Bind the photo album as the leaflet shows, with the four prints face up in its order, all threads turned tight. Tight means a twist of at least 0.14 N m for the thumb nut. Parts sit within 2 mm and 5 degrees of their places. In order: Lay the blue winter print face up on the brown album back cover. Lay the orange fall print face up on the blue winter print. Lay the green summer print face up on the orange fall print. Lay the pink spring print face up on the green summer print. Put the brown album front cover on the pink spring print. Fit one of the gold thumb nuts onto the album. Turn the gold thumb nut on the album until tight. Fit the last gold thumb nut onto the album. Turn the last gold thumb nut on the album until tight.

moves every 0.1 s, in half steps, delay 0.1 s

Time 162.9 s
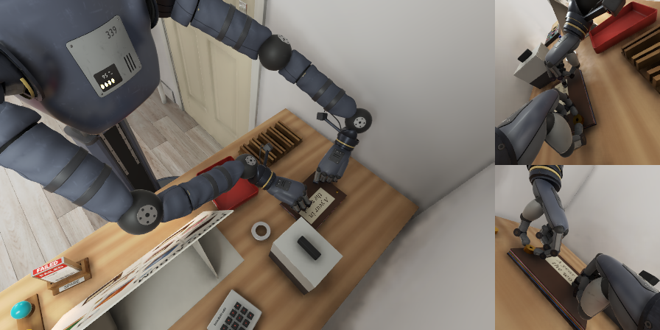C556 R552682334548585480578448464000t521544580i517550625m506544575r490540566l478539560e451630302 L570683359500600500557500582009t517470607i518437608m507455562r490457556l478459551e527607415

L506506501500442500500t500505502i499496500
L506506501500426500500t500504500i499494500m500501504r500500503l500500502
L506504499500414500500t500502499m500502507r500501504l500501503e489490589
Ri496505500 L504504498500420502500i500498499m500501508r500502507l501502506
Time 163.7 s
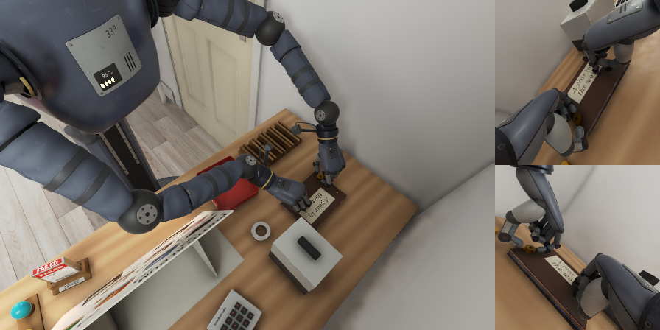C556 R552682334548585480578448464000t521544580i517550625m506544575r490540566l478539560e451630302 L570683360501600500467500595017t517475607i517431608m507456573r490459563l478460557e524604442

L504506498500450502500
L504506496500448502500l500500502
L506506497500446500500r500501501
L506506499500440500500
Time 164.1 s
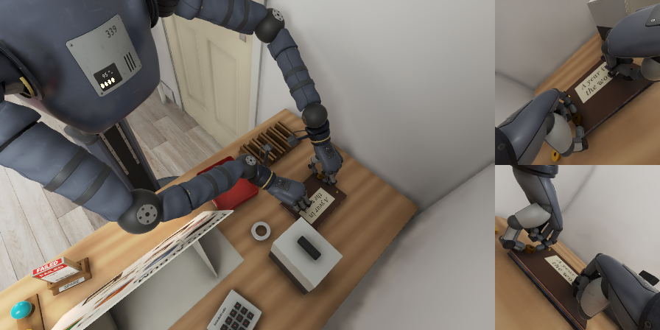C556 R552682334548585480578448464000t521544580i517551625m506544575r490540566l478539560e451630302 L570683360500600500435500576016t517475607i517431608m507456574r490459565l478461559e523603444

Ri496505500 L506506499500422500500l501500500
L506504497502404500500e484548462
L504504496502396500500
L504504496500392500500
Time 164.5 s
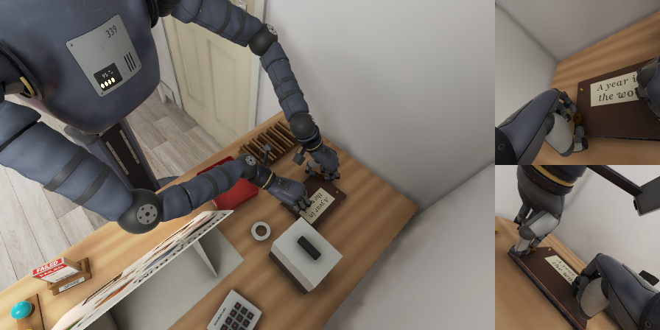C556 R552682334548585480578448464000t521544580i517551625m506544575r490540566l478539560e451630302 L570683360500600500403500524016t517475607i517431608m507456574r490460566l479461559e519612441

L504506498502392500500e491538411
L504506496502394500500
L505506494502394502500
L503506494502392502500
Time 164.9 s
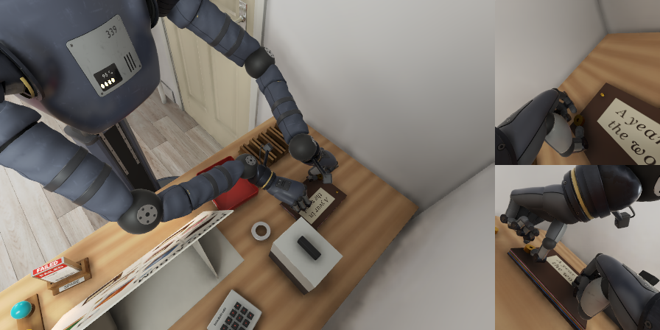C556 R552682334548585480578448464000t521544580i517551625m506544575r490540566l478539560e451630302 L569683360501600499415500448016t517475607i517431608m507456574r490460566l479461559e517620423

L505504494502392502500e494492383
L503506494502406502500
L502506496502448502500
L502506498502484502500
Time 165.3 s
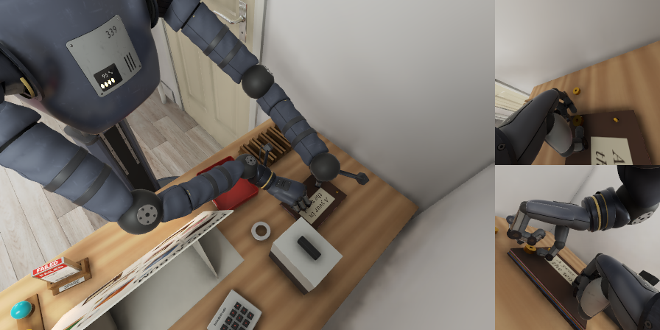C556 R552682334548585480578448464000t521544580i517551625m506544575r490540566l478539560e451630302 L569683360501600499470500404016t517475607i517431608m507456574r490460566l479461559e515620400

hold
hold
hold
hold
L507506495
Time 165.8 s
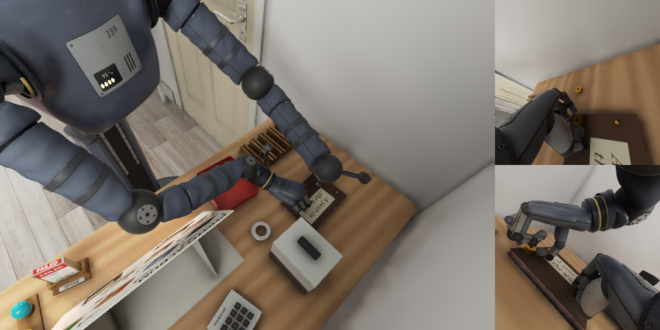C556 R552682334548585480578448464000t521544580i517551625m506544575r490540566l478539560e451630302 L569683360500600500473500404016t517475607i517431608m507456574r490460566l479461559e515620398

hold
L504506496
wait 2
R499534488
R495534489
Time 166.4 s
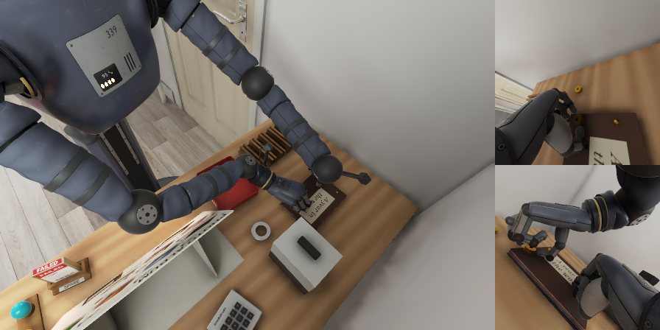C556 R552682334548585480578448464000t521544580i517551625m506544575r490540566l478539560e451630302 L569683360500600500473500404016t517475607i517431608m507456574r490460566l479461559e515620397

R497534490i497504500
R499534488
Ri497501499
hold
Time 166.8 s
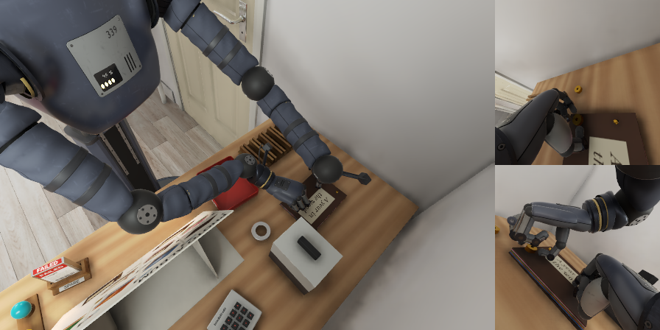C556 R551682334548585479577448464000t521544580i516553626m506544575r490540566l478539560e451630302 L569684360500600500473500404016t517475607i517431608m507456574r490460566l479461559e515620397

Ri498500499 Lt501496500i501504500
Lt501490500i501505500
Ri498499499 L504504496500502500500t501496500i501505500
Lt500498500i500505500
Ri498498499 L504506498502504502500t500501498i500504498
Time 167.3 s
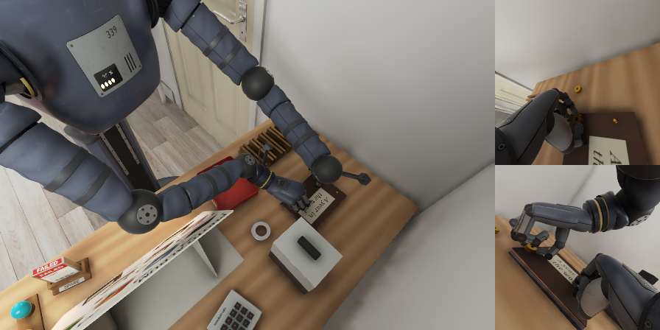C556 R551682334548585479577448464000t521544580i516553626m506544575r490540566l478539560e451630302 L569683360501600500472500404009t518470607i518436608m507456574r490460566l479461559e515620398

Lt501491495i502512494m500500498r500499498l500500498
Ri498498499 L504504496500502500500t502482490i504518489m500500497r500500497
Ri499497498 L504504496500504500500t502480489i504520487m500500497l500500497
L504504496500508500500t503478488i505522486m500500497r500500497
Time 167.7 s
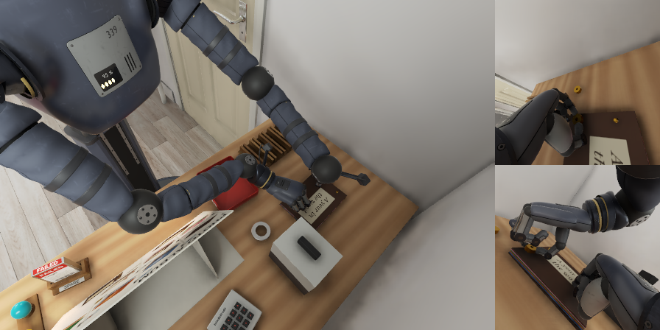C556 R551682334548585479577448464000t521544580i516552626m506544575r490540566l478539560e451630302 L569684360500600500470500405007t518469606i518437608m507456572r490460564l479460558e515620398

L504504498500520500500t502480489i505521487m500500497r500500497l501499498
Ri499497498 L506504499500538502500t501480489i504522487m500500497r500500497l501499498
L508506499500568502500t501479488i505523486m500500497r500500497l500499498
L508506499500594500500t500481490i504521488m500500497l500500498e512502600
